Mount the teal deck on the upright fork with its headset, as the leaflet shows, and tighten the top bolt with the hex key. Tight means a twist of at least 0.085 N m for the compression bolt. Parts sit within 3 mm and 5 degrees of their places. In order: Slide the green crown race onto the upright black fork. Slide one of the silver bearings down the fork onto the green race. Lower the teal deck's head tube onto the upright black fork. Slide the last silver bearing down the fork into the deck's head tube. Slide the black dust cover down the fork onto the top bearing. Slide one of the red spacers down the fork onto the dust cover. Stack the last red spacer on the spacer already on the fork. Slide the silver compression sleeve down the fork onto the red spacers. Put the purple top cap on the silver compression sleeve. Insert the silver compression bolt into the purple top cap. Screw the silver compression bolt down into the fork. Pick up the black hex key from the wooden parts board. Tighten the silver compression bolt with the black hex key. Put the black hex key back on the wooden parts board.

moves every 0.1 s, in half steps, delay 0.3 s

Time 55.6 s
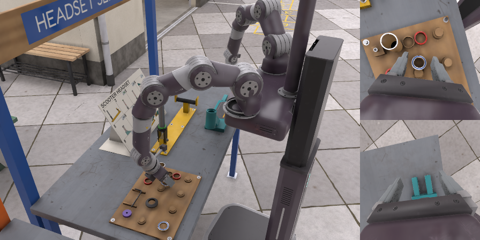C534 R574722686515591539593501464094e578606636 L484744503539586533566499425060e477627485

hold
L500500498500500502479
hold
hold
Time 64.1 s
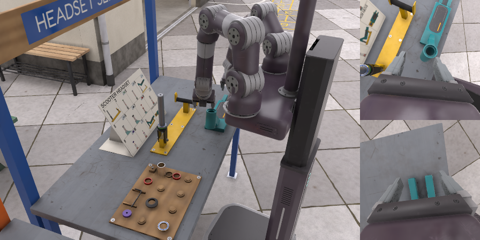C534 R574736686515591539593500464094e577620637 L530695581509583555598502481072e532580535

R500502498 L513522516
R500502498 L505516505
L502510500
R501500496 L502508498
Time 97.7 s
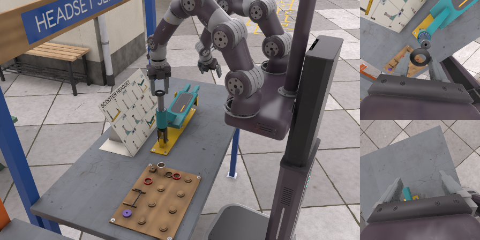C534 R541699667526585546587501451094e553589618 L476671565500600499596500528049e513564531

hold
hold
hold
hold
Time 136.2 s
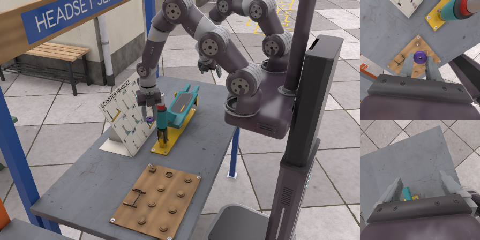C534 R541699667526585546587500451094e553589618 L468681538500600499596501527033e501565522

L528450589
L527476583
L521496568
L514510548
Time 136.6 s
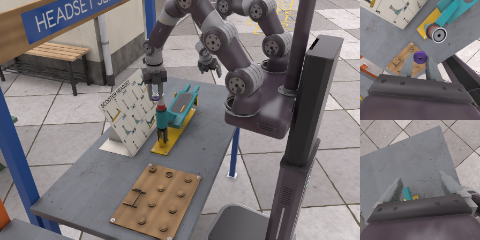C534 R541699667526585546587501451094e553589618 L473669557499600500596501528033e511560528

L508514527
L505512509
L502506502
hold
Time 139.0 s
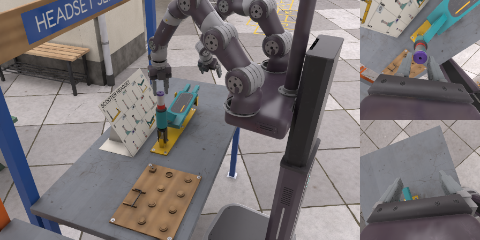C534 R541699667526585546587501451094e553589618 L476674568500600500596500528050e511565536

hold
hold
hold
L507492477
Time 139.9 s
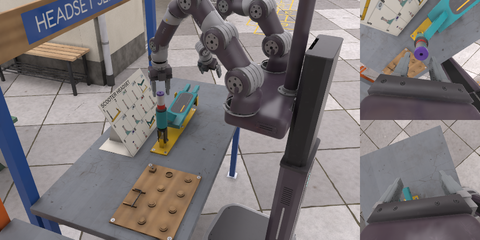C534 R541699667526585546587500451094e553589618 L478673562499600500596501528050e512561531

L485578440498478498500
L476594449498478500495
L473600454500478502500
L473600456500476502496
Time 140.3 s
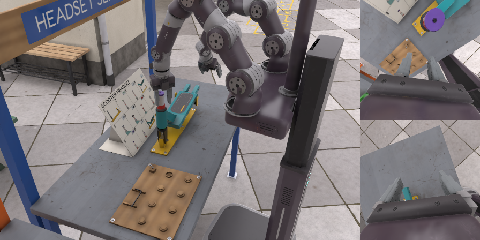C534 R541699666526585546587501451094e553589618 L479679545500600501594500535042e507562525

L475600455500476502500
L473600456500476502495
L473600456500476502500
L473598458498478500500
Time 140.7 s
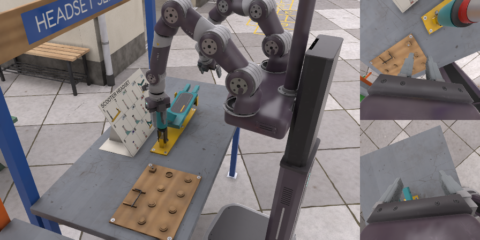C534 R541699667526585546587501451094e553589618 L474700536501600500586499550033e492578525

L478594463500482502500
L484586472500486502500
L492568485500492502500
L497548494500496502497
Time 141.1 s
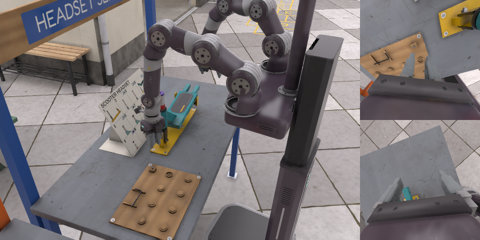C534 R541699667526585546587501451094e553589618 L468720527501600500577499563028e482597521

L500528498500498502497
L500516500
L502508500
hold
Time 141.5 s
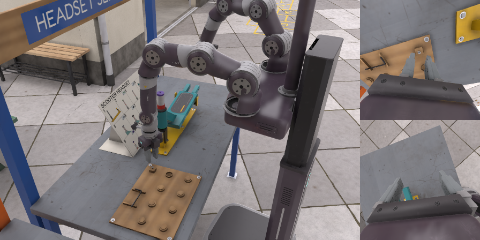C534 R541699666526585546587501451094e553589618 L467733524501600500574499567025e479608520

hold
hold
hold
hold
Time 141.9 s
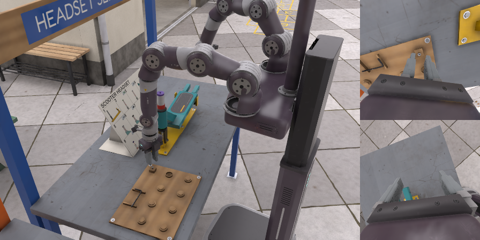C534 R541699667526585546587501451094e553589618 L467735524500600500574500568025e479609520

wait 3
L502498500
hold
hold
L502514498
L499528496
L501534496
L500530498
L502522500
L502512500500500502494
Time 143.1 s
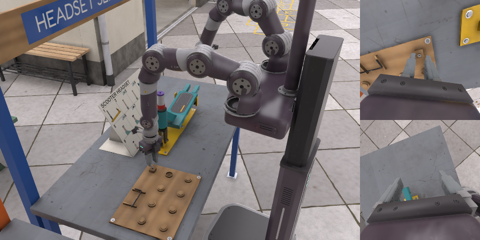C534 R541699667526585546587501451094e553589618 L466739524500600500574500568025e478614520

L502504500
L502502500
hold
hold
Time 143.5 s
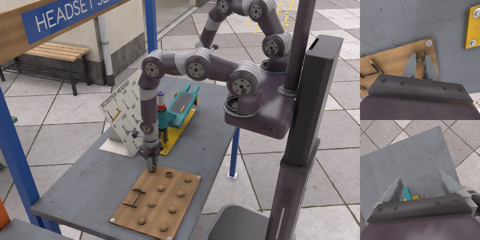C534 R541699667526585546587501451094e553589618 L466743524500600500574500568019e478617520

hold
L502498498500500500481
hold
hold
hold
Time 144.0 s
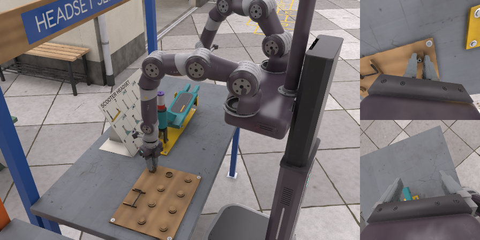C534 R541699667526585546587501451094e553589618 L466744524500600500574500568019e478617520

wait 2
L502478500
L502454502
L503438508500502500500
L506430515500504498500
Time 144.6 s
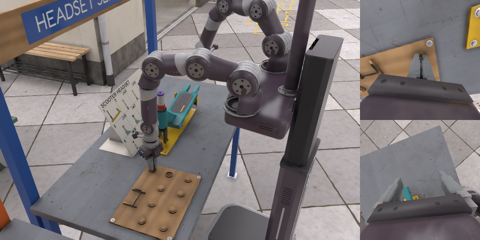C534 R541699667526585546587501451094e553589618 L467744524500600500574500568008e478616520

L509416529500506498500
L510406541500506498500
L514400548500508500500
L514398548500508500500
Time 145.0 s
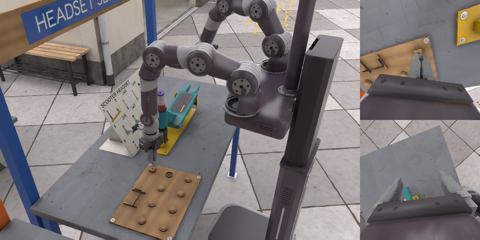C534 R541699666526585546587500451094e553589618 L467730526500600500575500566008e481602522

L514396548500510498500
L512396549500510498500
L512396549500508498500
L512398549500508498500
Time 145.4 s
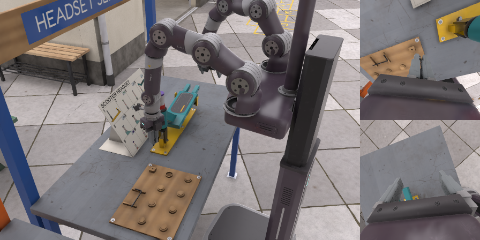C534 R541699667526585546587500450094e553589618 L469710536499600500579501562008e490583527

L514398548500508498500
L514398550500510498500
L512398551502510500500
L512404551502508500500
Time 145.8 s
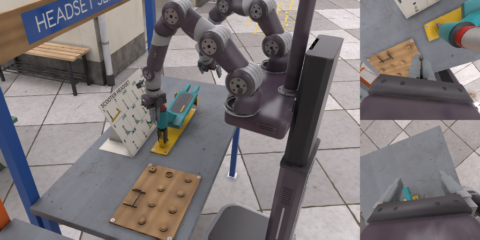C534 R541699667526585546587500451094e553589618 L471688546499600500582501557008e502568528

L513428559500506498500
L516458564
L513486561
L511500547
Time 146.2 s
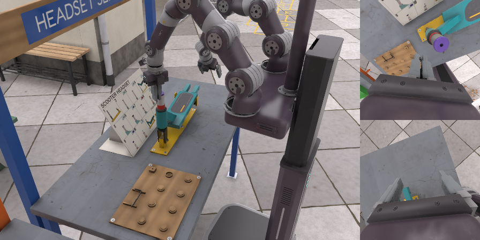C534 R541699667526585546587501451094e553589618 L474668557499600500586501552008e512560528

L506508527
L504510510
L502506500
hold
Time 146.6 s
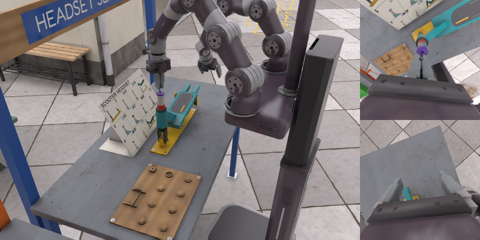C534 R541699667526585546587500451094e553589618 L476666569500600499586500551008e513562533

hold
hold
hold
L501500496
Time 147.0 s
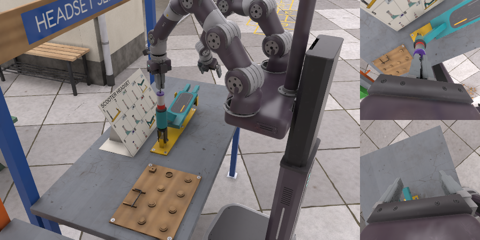C534 R541699667526585546587501451094e553589618 L476667570500600500586500551008e513562534

hold
L501502496
L502506498
L502510498
L502514498
L502516498
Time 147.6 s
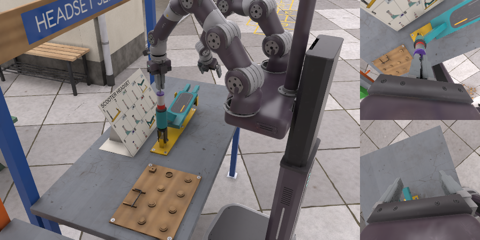C534 R541699667526585546587501451094e553589618 L476668569500600500586500551008e513563534

L502514498
L500510498
L501508496
L501510496
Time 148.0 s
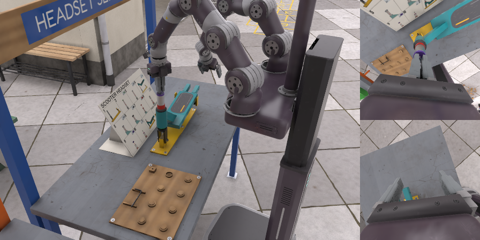C534 R541699667526585546587501451094e553589618 L476671569500600500586500551008e512564535

hold
hold
L502504498500550500500
L502500498500600500500
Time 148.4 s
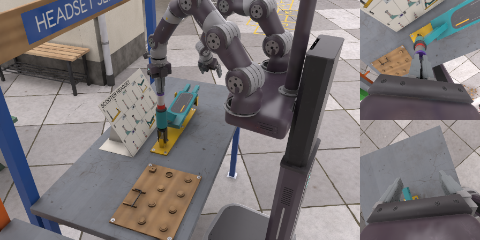C534 R541699667526585546587501451094e553589618 L476671569500600500586500551008e511564535

L502500498500624500500
L500500498500626500500
L500500498500626502500
L499500496500624502500
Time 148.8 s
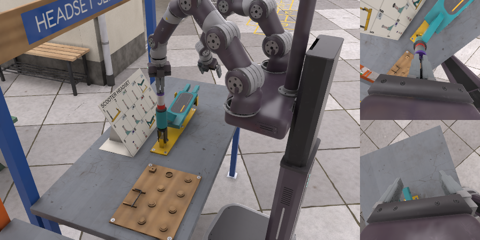C534 R541699667526585546587501451094e553589618 L476671569500600500600500497008e512564535

L500500498498624502500
L500500498498624502500
L500500498500626500500
L500500498500626500500
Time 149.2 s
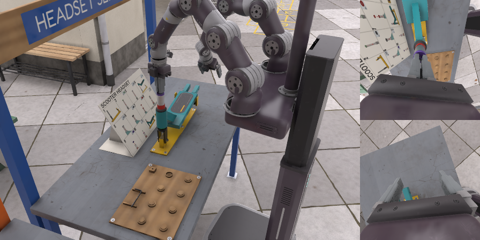C534 R541699667526585546587501451094e553589618 L476672569500600500560500420008e512564535

L500500498498624502500
L500500498498624502500
L500500498500624502500
L500500498500624500500
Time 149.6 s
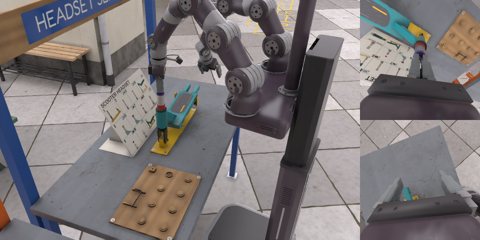C534 R541699667526585546587501451094e553589618 L476672569500600500474500403008e512565535

L500498498498624500500
L500498498498624502500
L500498498500626502500
L500498498500626502500
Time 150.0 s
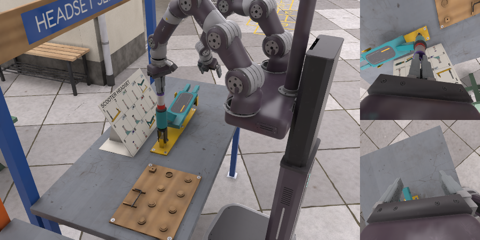C534 R541699667526585546587501451094e553589618 L476672569501600500408500460008e512565535

L500498498500624502500
L500498498500624502500
L500498498500624502500
L500498498500624502500
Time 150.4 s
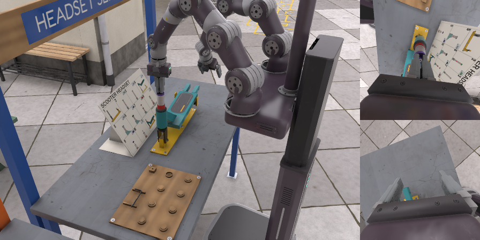C534 R541699667526585546587501451094e553589618 L476672569500600500412500547008e512565535

L500498498500624502500
L502498498500616502510
L500498498500576502508
L502498498500530500500
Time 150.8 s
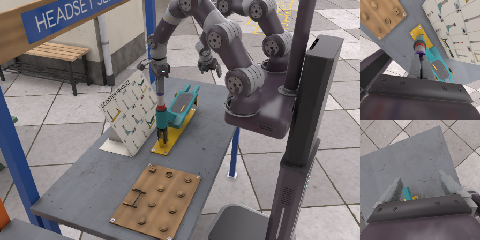C534 R541699667526585546587501451094e553589618 L476672569500600500482500598008e512565535

hold
L502498498500490500500
L502500498500450500500
L502500498500404500500
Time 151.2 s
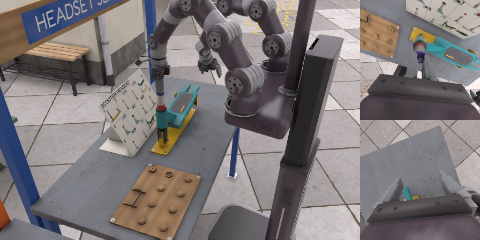C534 R541699667526585546587501451094e553589618 L476672569500600500515500599016e512565535

L502498498500380500500
L500498498500376500500
L500498498502376500500
L502498498502374500500
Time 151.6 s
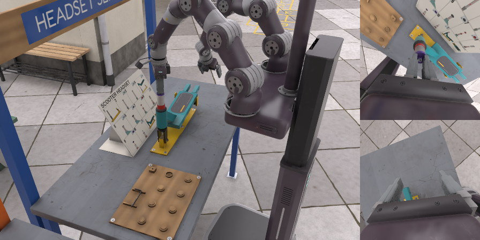C534 R541699667526585546587501451094e553589618 L476672569500600500460500592016e512565535

L502498498500374500500
L502498498500376498500
L502498498502376500500
L502498498502376500500
